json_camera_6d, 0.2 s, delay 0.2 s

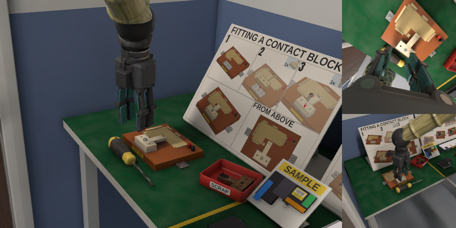R -83 9 1006, -3 89 45, 80 29 -53, 44. Base. Camera 529, 4 -91 -42
{"arm": {"position": [-0.083, 0.009, 1.006], "rotation": [0.604, -0.341, 0.721, 0.797, 0.292, -0.529], "gripper": 0.044}, "base": [0.000, 0.000, 0.000]}

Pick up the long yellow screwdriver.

{"arm": {"position": [-0.110, 0.010, 1.007], "rotation": [-0.176, -0.460, 0.870, 0.983, -0.038, 0.179], "gripper": 0.044}, "base": [0.000, 0.000, 0.000]}
